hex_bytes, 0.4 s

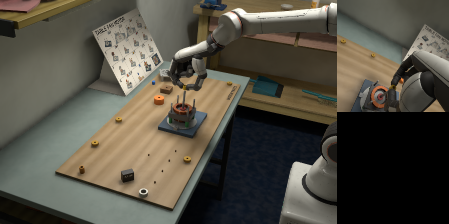R 85 603 1204, -5 100 -5, -85 -2 53, 1, tips 25 50 154, 26 81 156, 9 64 89, -15 61 79, -31 59 72. Base. Camera 766, 2 50 86, 100 -4 0

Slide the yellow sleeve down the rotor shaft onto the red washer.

7F37F687B800800800FFF800800800800800800800800800800800800800800800800800800
